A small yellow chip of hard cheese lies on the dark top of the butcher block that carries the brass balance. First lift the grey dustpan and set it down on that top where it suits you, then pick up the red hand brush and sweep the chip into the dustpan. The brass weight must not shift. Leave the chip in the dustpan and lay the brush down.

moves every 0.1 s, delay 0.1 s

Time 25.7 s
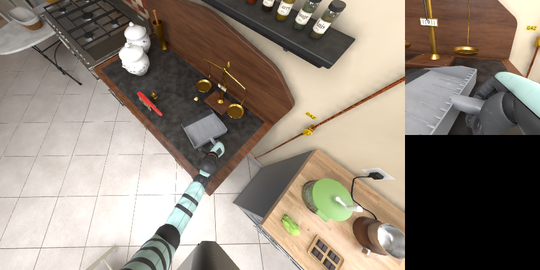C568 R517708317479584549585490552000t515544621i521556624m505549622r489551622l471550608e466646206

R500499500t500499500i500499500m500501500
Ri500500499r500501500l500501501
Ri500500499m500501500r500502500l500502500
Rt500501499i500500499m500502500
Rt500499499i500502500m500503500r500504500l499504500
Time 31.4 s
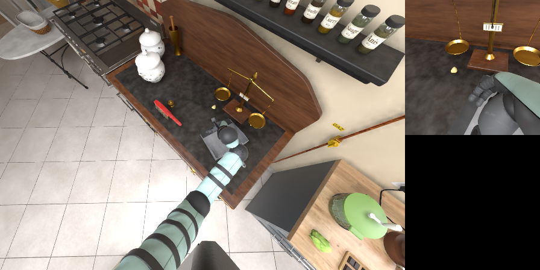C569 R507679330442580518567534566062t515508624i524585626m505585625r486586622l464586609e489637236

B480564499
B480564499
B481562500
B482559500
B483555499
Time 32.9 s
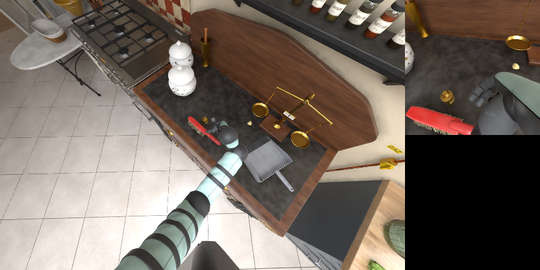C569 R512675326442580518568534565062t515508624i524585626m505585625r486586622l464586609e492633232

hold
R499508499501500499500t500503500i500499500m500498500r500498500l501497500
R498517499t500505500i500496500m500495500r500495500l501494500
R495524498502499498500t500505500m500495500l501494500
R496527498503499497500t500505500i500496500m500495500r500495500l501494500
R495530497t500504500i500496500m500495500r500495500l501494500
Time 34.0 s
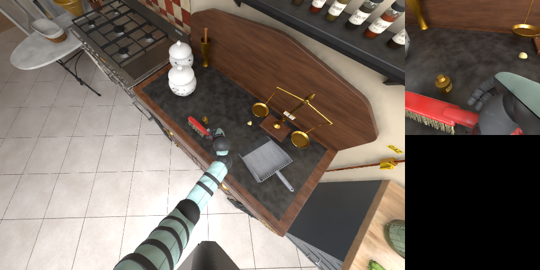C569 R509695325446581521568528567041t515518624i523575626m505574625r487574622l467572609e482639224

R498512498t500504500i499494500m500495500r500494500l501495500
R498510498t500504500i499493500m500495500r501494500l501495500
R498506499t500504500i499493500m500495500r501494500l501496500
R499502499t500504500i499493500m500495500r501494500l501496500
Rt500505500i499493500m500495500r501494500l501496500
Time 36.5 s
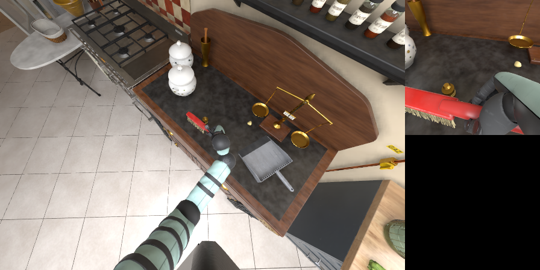C569 R508682323447582521569527567000t514537623i521555626m505546621r489547622l472548609e483638224

Ri498472487l498500500
R501499500l498500500
R504496498501504502500l498500500
R509491496501509502500t507533483i498471486l498500500
R514487493501513503500l498500500
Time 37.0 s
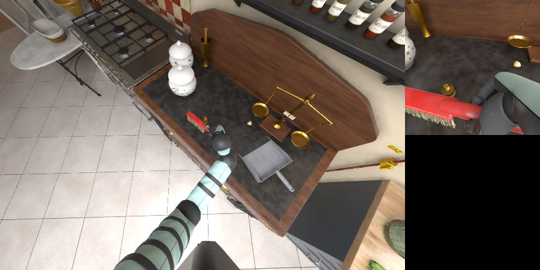C569 R509681323446581523570528566000t514536623i521556626m505546621r489547622l472549609e483638224

R516485492501516504500l498499500
R517489494500518504500l498499500
R515494498500518504500l498499500
R513498501501518504500l498499500
R512502502501518503500l498499500
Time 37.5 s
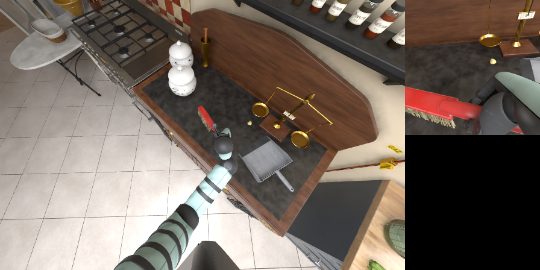C569 R517675321451578539585532542000t514536623i521556626m505545621r489547622l471549609e482640220

R511505504501518503500l498499500
R511505505501518503500i498471485l498499500
R510506505501518503500l498499500
R509508505501519503500l498499500
R509509505500519503500i498473487l498499500
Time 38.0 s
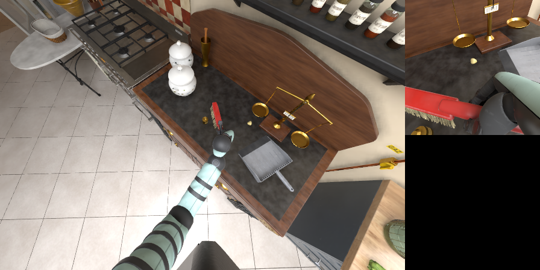C569 R525678324464574556592539508000t514536623i521555626m505545621r489547622l471549609e475641220

R508509506500518503500t506533484l498499500
R508509507501518502500l498499500
R508509507501519502500i498471486l498498499
R508509507500519503500l498498499
R508510508500518503500l498499500
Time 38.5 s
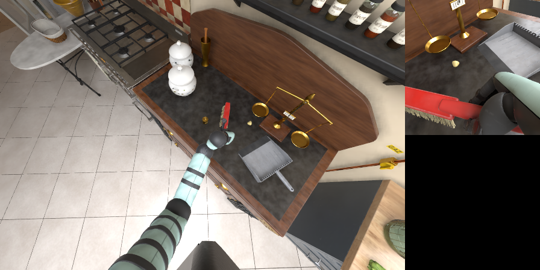C569 R529682327479572566587544479000t514536623i521556626m505545621r489547622l472549609e474639227

R508510509500518503500i498471485l497501500
R508510508500518503500l497501500
R509509508501518502500l497500500
R509509507501518502500i498473487l497501500
R508509508500518503500
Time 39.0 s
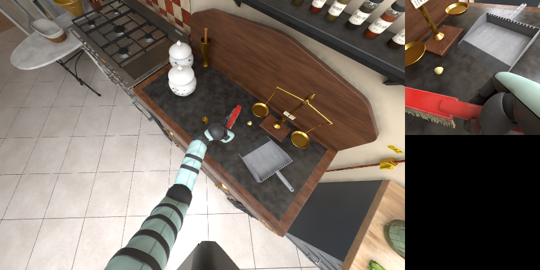C569 R535689331500571570570550449000t514536623i521555626m505545621r489547622l471550608e476633242

R508508508500516503500
R506506506500511502500t506532484i498471485
R503503503500507501500
R501501501
hold
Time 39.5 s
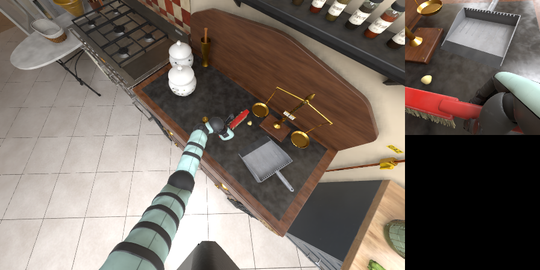C569 R539692334512572568555553435000t514536623i521555626m505545621r489547622l471551608e478627250

hold
R500499501501500499500
hold
R500499500500500499500
hold
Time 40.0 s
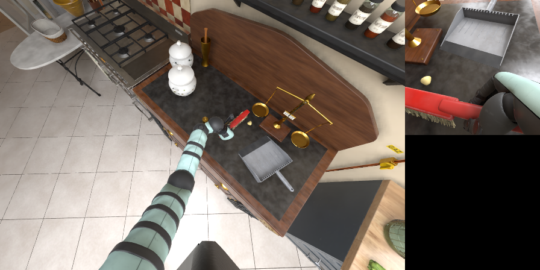C569 R539692334513572568554553435000t514536623i521555626m505545621r489547622l471551608e478627250

hold
R504507501
R509513502
R512515500500501498500
R513514497
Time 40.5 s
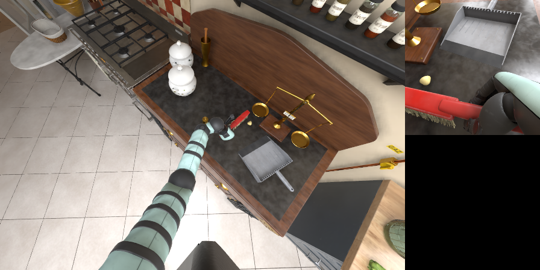C569 R542696335514572568555552434000t514536623i521555626m505545621r489547622l471551608e480625252

R514509492
R516503486501501499500
R515500483501505499500
R514500482500509500500
R515499482500512500500
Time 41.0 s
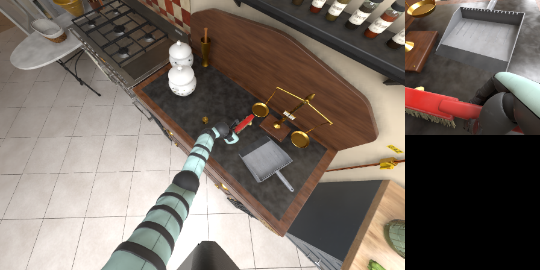C569 R549700329517572568553551432000t514536623i521555626m505545621r489547622l471551608e483627249

R514499481500513499500
R512499480500514499500
R512499479501514500500
R511498478501512500500
R510498478500509499500t506532485l499501500
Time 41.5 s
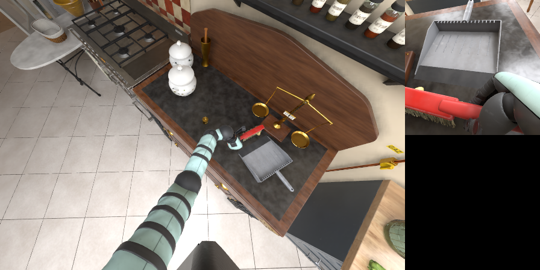C569 R557699318533572562534552422000t514536623i521555626m505545621r489547622l471551608e485626249

R509497479
R510497479
R510498478
R510497479i498471485l499501501
R510498479
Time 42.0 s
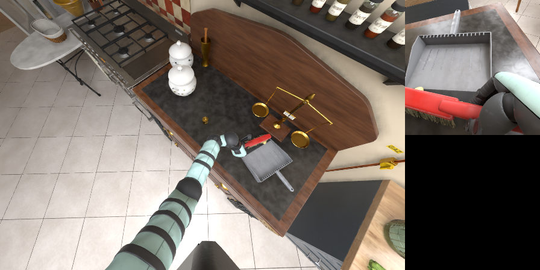C569 R562698306537572559528552419000t514536623i521555626m505545621r489547622l471552608e485630242

R510499479
R510499479l500499500
R508497482
R499489495
R490481509t506531485l500498500
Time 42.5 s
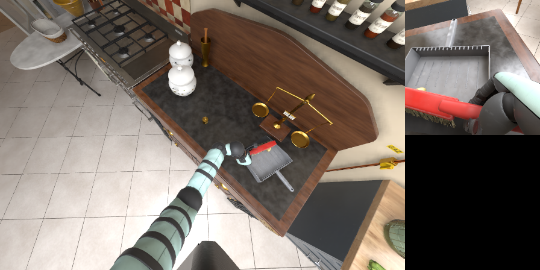C569 R567697294537572559528552419000t514536623i521555626m505545621r489547622l471552609e485634234

R488480515
R491485511
R496492506l500498499
R499498502
hold
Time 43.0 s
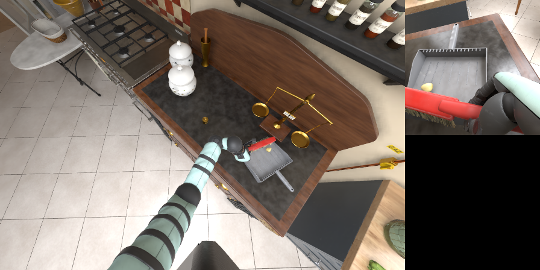C569 R563689299538572559528552419000t514536623i521555626m505545621r489547622l471550609e484632239

Ri498470484l499501500
R499499501
R493499504499496499500
R487500507498492499500
R480500510497487498500
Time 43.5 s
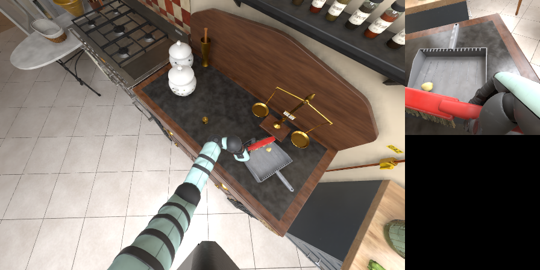C569 R562689300536572559530551419000t514536623i521555626m505545621r489547622l471551608e483633239

R476498512496484498500
R473498513496482498500
R473499514497482497500
R470503514497482497500
R468507516497483497500
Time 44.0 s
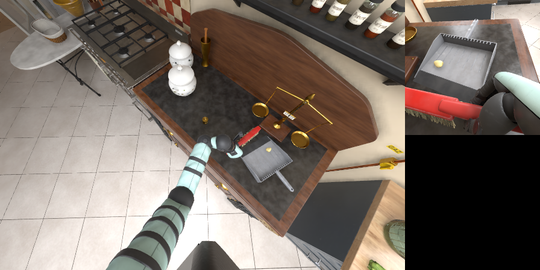C569 R546690307518576562557543430000t514536623i521555626m505545621r489547622l471551608e475636234

R469513515498485497500
R474517513499487498500
R484519507499493499500
R495519503500498499500
R499518500
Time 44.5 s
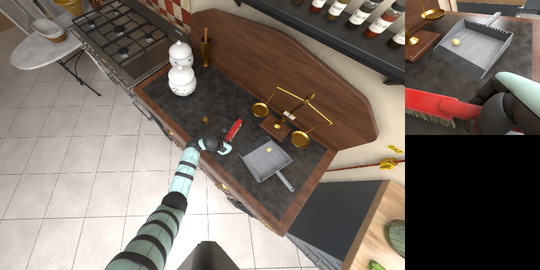C569 R533697314507578562572538443000t514536623i521555626m505545621r489547622l471551608e471638231

R500515499
R500509499
Rt506529487
hold
hold
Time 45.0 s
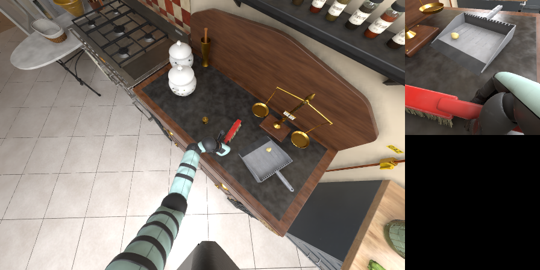C569 R532704314508578562573538443000t515538622i521550624m505546621r489547622l471551608e471639230

R501502500500500504500
R501502500499500507500
R501501500498500508500
R499501500498500507500i498477487l499499500
R500501499499500504500
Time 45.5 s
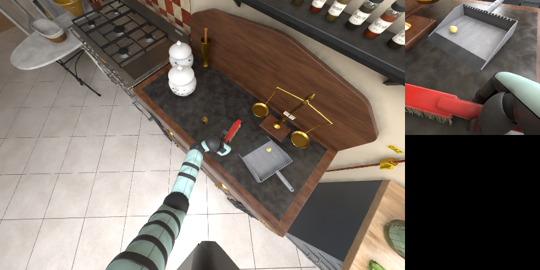C569 R532704314500579561569544442000t515538622i521548623m505546621r489547622l471551608e473638231

hold
Rt505528488m500498499l499498499
hold
Rt501510496i500495498m500512504r499508500l498509502
Rt496481499i501507501m500508500l497512503
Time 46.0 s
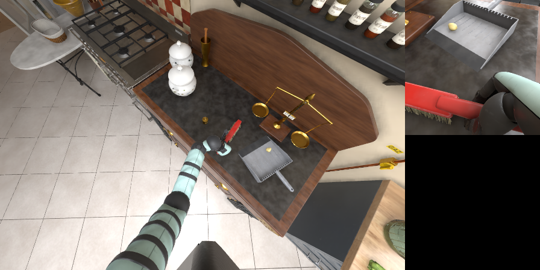C569 R532704314498580560568545442000t515539622i521548624m505548622r489549622l471552608e473638231

Rt496482499i501507501m500508500r499508500l497514503
Rt497481500i501508501m500509501r499508499l498511501
R500500501500500501500t498490501i501508501m500511503r499508499l498508500
Rt500498502i501508501m500512503r499508500l499506499
Rt500502502i501509501m500511502r499510501l499506499
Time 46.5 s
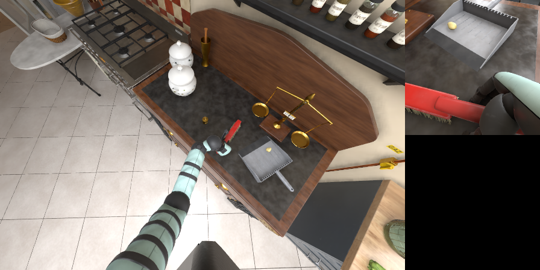C569 R532704314497580560567546442027t511518622i521558625m505563624r488561621l467568611e473638231

Ri501510500m500509500r499511501l499505499
Ri501510500m500506500r499509500
Ri501508500
hold
hold
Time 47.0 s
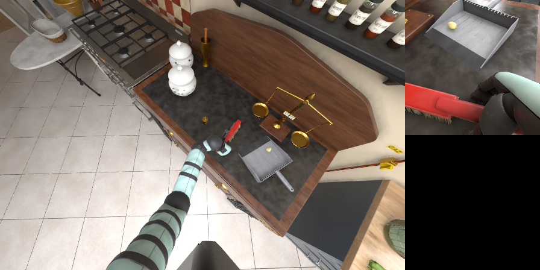C569 R532704314497580560567546442037t511521624i523573625m505574625r487574622l466574610e474638231

hold
R500493501500500499500t504496500i500503500m500503500r500503500l499503500
R501484502t504493500i501506500m500506500r499506500l499507500
R504479500t503490500i501509500m500509500r499509500l498508500
R509477496t501490500i501509500m500509500r499509500l498508500
R518475489501500499500
